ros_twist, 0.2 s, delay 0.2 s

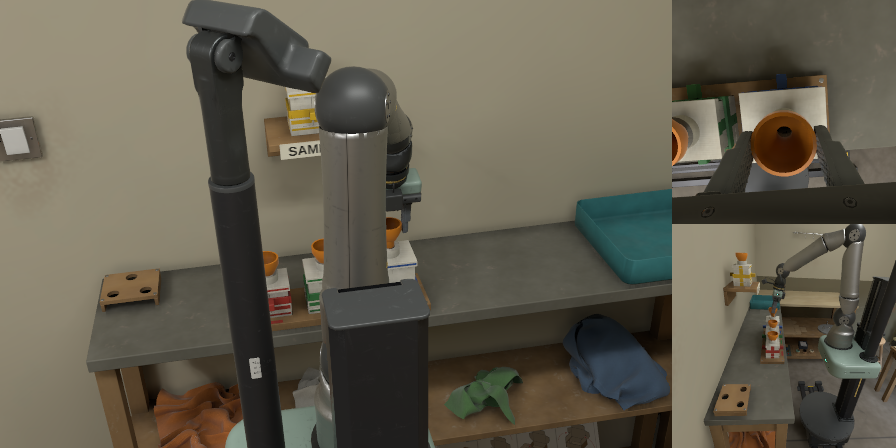R 428 -122 168, 21 0 -98, 0 -100 0, 51. Base. Camera -904 127 936, 87 -10 -49, -14 -99 -6

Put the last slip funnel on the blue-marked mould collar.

twist: {linear: {x: 0.000, y: 0.001, z: -0.035}, angular: {x: 0.00, y: 0.00, z: 0.00}}
gripper: {position: 0.042}
cmd_vel: {linear: {x: 0.000, y: 0.000}, angular: {z: 0.00}}
